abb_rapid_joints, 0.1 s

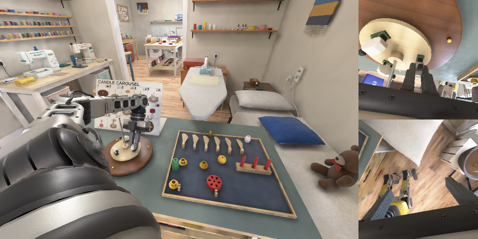R joints 161 65 -120 108 128 -115 44, 299 -320 454, 0 0 -100, 0 -100 0, 110. L joints 19 79 -36 63 96 -103 -168, 241 566 74, -44 -31 -84, 56 -83 2, 13. Torso joints 416. Base. Head 50 34. Camera 96 67 538, 53 63 -56, 77 -64 0
T_ROB_R: MoveAbsJ [161.0,65.3,-120.2,108.2,127.9,-115.3,43.8], vmax, fine, tool0;
T_ROB_R: g_MoveTo 110.0;
T_ROB_L: MoveAbsJ [19.2,79.4,-35.6,63.2,95.6,-103.1,-168.4], vmax, fine, tool0;
T_ROB_L: g_MoveTo 13.0;
Set_torso [416.4];
Set_base [0.0,0.0,0.0];
Set_head [49.9,33.9];

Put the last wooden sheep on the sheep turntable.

T_ROB_L: MoveAbsJ [18.8,79.5,-35.7,63.4,95.9,-102.8,-168.4], vmax, fine, tool0;
T_ROB_L: g_MoveTo 0.2;
Set_base [0.0,0.1,0.0];
